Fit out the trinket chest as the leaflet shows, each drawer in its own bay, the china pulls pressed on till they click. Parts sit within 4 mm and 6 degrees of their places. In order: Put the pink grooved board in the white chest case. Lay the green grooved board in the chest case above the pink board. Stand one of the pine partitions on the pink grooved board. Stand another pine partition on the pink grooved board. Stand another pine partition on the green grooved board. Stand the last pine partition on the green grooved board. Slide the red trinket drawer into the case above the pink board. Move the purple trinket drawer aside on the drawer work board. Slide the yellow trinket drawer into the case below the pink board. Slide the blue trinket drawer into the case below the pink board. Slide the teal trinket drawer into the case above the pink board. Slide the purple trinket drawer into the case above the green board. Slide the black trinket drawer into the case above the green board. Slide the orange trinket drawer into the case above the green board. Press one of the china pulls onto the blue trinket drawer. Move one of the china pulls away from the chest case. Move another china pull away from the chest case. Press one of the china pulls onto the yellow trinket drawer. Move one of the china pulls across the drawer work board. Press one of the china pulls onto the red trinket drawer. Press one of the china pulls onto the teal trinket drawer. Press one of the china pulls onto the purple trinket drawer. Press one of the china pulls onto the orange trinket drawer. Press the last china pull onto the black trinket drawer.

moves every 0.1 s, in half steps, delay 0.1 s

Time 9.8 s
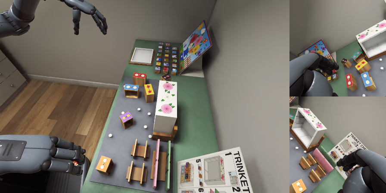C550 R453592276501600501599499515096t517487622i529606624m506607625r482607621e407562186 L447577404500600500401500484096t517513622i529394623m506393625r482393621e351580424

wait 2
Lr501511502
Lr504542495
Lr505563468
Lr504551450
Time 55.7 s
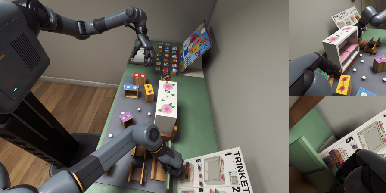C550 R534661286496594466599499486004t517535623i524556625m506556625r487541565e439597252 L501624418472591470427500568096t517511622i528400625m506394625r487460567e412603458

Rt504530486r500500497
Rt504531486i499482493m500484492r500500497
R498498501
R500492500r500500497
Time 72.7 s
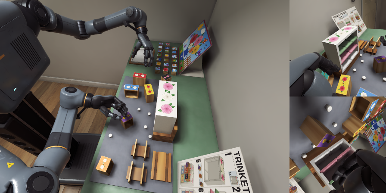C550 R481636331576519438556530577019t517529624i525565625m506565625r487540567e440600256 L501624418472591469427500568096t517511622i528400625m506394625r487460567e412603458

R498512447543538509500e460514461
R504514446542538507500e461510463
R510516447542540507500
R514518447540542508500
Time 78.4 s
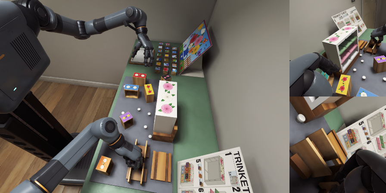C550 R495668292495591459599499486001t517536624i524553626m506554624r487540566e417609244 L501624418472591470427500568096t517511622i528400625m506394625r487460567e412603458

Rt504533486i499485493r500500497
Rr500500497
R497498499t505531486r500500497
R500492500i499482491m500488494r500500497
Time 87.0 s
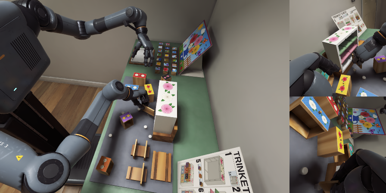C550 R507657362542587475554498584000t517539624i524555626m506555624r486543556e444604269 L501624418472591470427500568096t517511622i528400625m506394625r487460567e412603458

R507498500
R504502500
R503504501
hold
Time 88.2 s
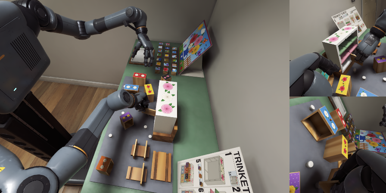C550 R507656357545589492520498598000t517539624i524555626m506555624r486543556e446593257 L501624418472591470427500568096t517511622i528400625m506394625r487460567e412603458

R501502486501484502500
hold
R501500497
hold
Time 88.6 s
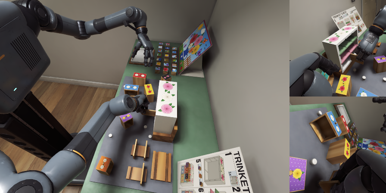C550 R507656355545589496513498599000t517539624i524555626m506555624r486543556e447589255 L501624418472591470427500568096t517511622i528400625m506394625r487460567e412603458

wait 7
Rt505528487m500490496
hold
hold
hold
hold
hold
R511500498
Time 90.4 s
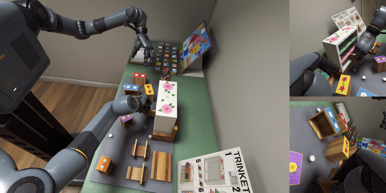C550 R512656355545589496512498599000t517539624i524555626m506555625r486543556e449587257 L501624418472591470427500568096t517511622i528400625m506394625r487460567e412603458

R526500496
R515498498
hold
R500500500
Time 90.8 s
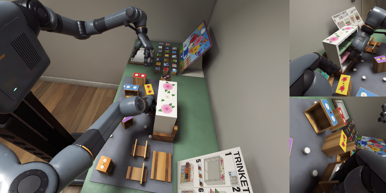C550 R517656354545589496512498599000t517539624i524555626m506555625r486543556e451585259 L501624418472591470427500568096t517511622i528400625m506394625r487460567e412603458

hold
Rt504525489i498481492m500491496
Rt502512496i499491497m500496498
Rt500499500i500501500m500501500
hold
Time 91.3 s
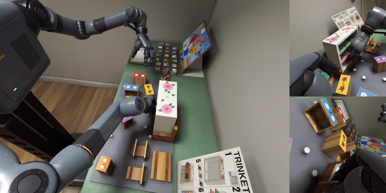C550 R517656354545589496512498599001t517538624i524556626m506556625r486543556e451585259 L501624418472591470427500568096t517511622i528400625m506394625r487460567e412603458

Rt500499500i500502500m500502500
Rt500499500i500502500m500502500
Rt500497500i500504500m500504500
Rt500491499i501509499m500508500r500498504
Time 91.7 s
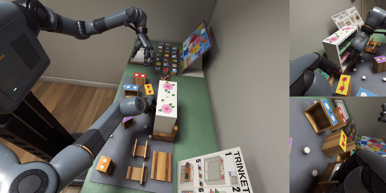C550 R517656354545589496512498599006t517536624i524558626m506558625r486543556e451585259 L501624418472591470427500568096t517511622i528400625m506394625r487460567e412603458

Rt500493500i501507499m500506500r500497506
Rt500496500i500504499r500498507
Rt500499500r500500506
Ri500499500r500500504
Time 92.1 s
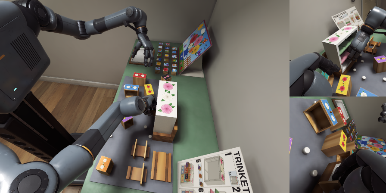C550 R517656354545589496512498599020t517529624i525565625m506565625r487540563e451585259 L501624418472591470427500568096t517511622i528400625m506394625r487460567e412603458

hold
R489500502r500500501
R475500501499500498500r500500501
R464504499499500494500
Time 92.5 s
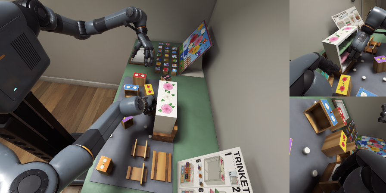C550 R516656354545589496512498599019t517529624i525565625m506565625r487540566e450587258 L501624418472591470427500568096t517511622i528400625m506394625r487460567e412603458

R459508495499500487500
R467512488497500480500
R480512482497500476500
R499512484496500479500
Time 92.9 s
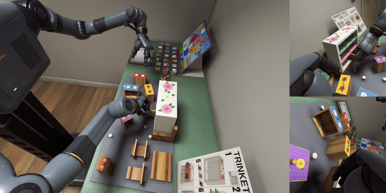C550 R508658352555583494512499599019t517529624i525564625m506565625r487540567e441596253 L501624418472591470427500568096t517511622i528400625m506394625r487460567e412603458

R519510488498500485500
R532504492
R536500494e516486507
R533500496e517484508
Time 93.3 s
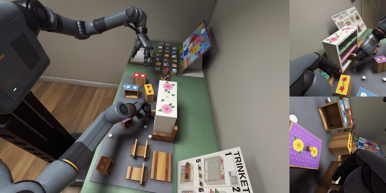C550 R513659350563578493512499599019t517529624i525564625m506565625r487540567e441597254 L501624418472591470427500568096t517511622i528400625m506394625r487460567e412603458

R524500497e511490507
R512498497
hold
R503500498
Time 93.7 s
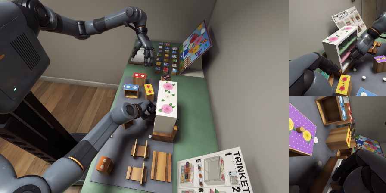C550 R517659349562578494511499599019t517529624i525564625m506564624r487540567e442596255 L500624418472591470427500568096t517511622i528400625m506394625r487460567e412603458

R499502498
hold
hold
hold
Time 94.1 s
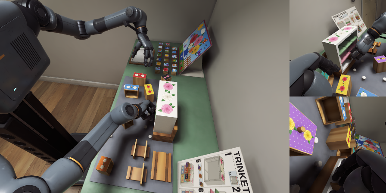C550 R517659349562578493512499599019t517529624i525564625m506564625r487540567e442596255 L501624418472591470427500568096t517511622i528400625m506394625r487460567e412603458

hold
R498500501
hold
hold
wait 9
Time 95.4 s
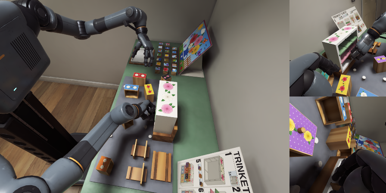C550 R517659349562578493512499599019t517529624i525564625m506565625r487540567e442596255 L501624418472591470427500568096t517511622i528400625m506394625r487460567e412603458

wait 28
R488494500498500497500t500502500i500497500m500498500
R476486503496502493500t500505500i499494500m500494500
R473468502491506485500t500505500i499494500
R477450500484508474500t500505500i499494500m500494500
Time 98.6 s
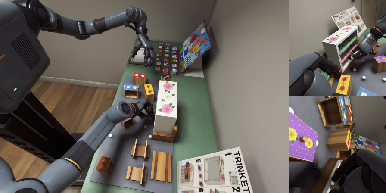C550 R513656349567574489514502599010t517533624i525560625m506560625r487540567e440598253 L501624418472591470427500568096t517511622i528400625m506394625r487460567e412603458

R486436499480510468500t500505500i499493500m500494500
R496430498478512464500t500505500i499493500m500494500
R508438498481510469500t500505500m500494499
R518454496485508476500t500505500i500497499e517490513
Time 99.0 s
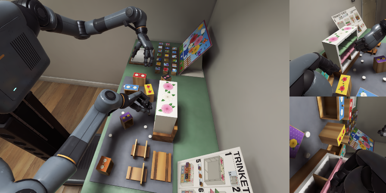C550 R512641348581553474523512597000t517538624i524553626m506553625r487540567e440599255 L501624418472591470427500568096t517511622i528400625m506394625r487460567e412603458

R525474494492506486500t500504499i500497499
R524490497497502495500t501512496i499493497m500494498r500500498
R515498498t501505498i500497498m500498499r500500497
R504498500t501502499i500498499r500500497
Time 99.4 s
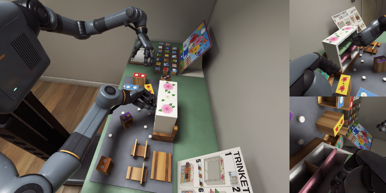C550 R517637348583547470526515595000t517541623i524552625m506550624r487540565e442598256 L501624418472591470427500568096t517511622i528400625m506394625r487460567e412603458

Rt501502499r500500497
Ri500497499
Rt500503499m500499500r500501498
hold
hold
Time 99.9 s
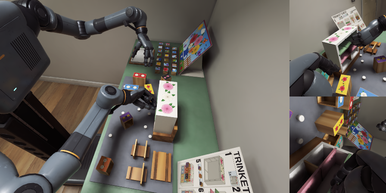C550 R517637348583547470526514595000t517540623i524552625m506550624r487541561e442597256 L501624418472591470427500568096t517511622i528400625m506394625r487460567e412603458

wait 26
R503500498
R506500499499500498500
R509500499
R512500500
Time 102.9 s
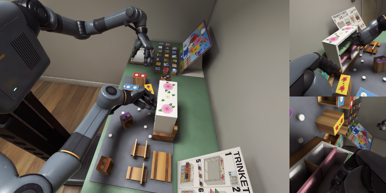C550 R518637347583546470526515595000t517540623i524552625m506550624r487541561e442597256 L501624418472591470427500568096t517511622i528400625m506394625r487460567e412603458

R511500498
R510500496
R510500496
hold
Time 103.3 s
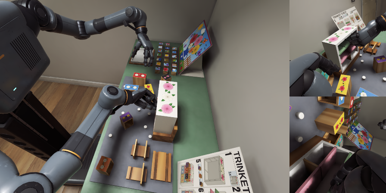C550 R519637348584546470526515595000t516540623i524551624m506550624r487541561e443597257 L500623418472591470427500568096t517511622i528400625m506394625r487460567e412603458

R505500497
R502500496t501504499
Rt501503499i500499500
hold
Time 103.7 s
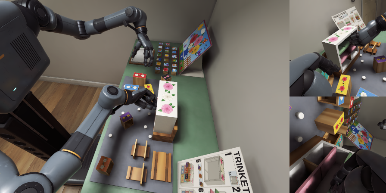C550 R519637348584546470526515595000t516540623i524551624m506550624r487541561e443597256 L501624418472591470427500568096t517511622i528400625m506394625r487460567e412603458

hold
R491502496501504502500
R476504496504510502500t500500499i500503500m500503500r500499501
R469508491509520504500t500493500i501508500m500510500r500499504
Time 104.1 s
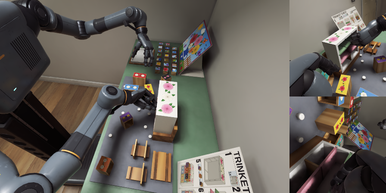C550 R516638347582547468529514595000t517540623i524552625m506550624r487541562e441599256 L501624418472591470427500568096t517511622i528400625m506394625r487460567e412603458

R468510482514530503500t500490501i501512500m500513501r500499505
R474514474518540506500t500490501m500511501
R480520468522548510500i501506500e476538517
R485522465524552509500e477536519
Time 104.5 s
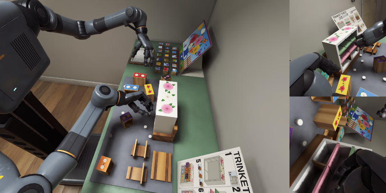C550 R510641341568557453555503584017t516530624i525564625m506564625r487540566e436607259 L501624418472591470427500568096t517511622i528400625m506394625r487460567e412603458

R485522465524552509500e476536522
R485520465522552510500e476534522
R486520462522552510500
R485520460524552509500
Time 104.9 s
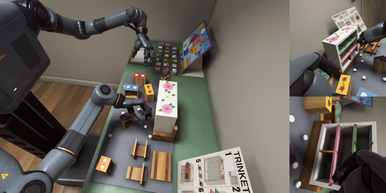C550 R506647332542571443583495556019t516529624i525564625m506564625r487540566e431614263 L501624418472591470427500568096t517511622i528400625m506394625r487460567e412603458

R485520460523550507500
R486520462521550508500
R486520462522550510500
R486520462522550510500e479518515
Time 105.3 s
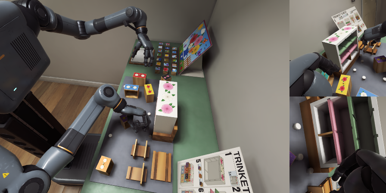C550 R502652324516583447598494519019t516529624i525564625m506564625r487540566e424620267 L501624418472591470427500568096t517511622i528400625m506394625r487460567e412603458

R486520462521548508500
R489516467518540506500
R491512475513530506500
R496506486507516503500
